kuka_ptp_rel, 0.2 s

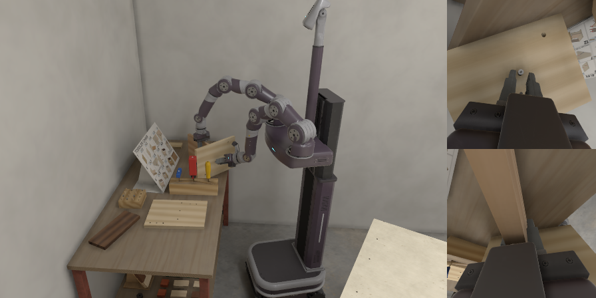R joints 26 59 14 77 4 33 31, 472 -382 885, -3 6 -100, -86 -50 0, 22. L joints -60 61 45 68 20 -59 143, 385 -245 868, 68 -59 -44, 73 45 51, 22. Torso joints 808. Base. Camera 681 1608 1908, -15 -88 -45, -99 17 0

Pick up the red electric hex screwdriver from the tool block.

R: GRIP(0.0)
L: PTP_REL {A1 0.10, A2 -4.32, A3 2.63, A4 4.26, A5 -0.60, A6 -2.42, A7 1.00}
